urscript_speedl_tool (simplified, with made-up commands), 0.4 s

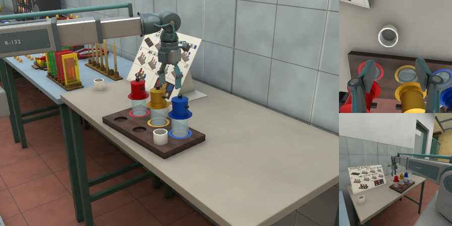R -5 452 1285, 0 100 0, 77 0 -64, 64. Base. Camera 585, -1 41 91, 100 2 0

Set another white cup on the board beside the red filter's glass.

speedl(in_tool([0.028, -0.018, 0.096, 0.00, -0.01, -0.05]), a=5)
rq_move(85)
set_base([0.000, 0.000, 0.000])
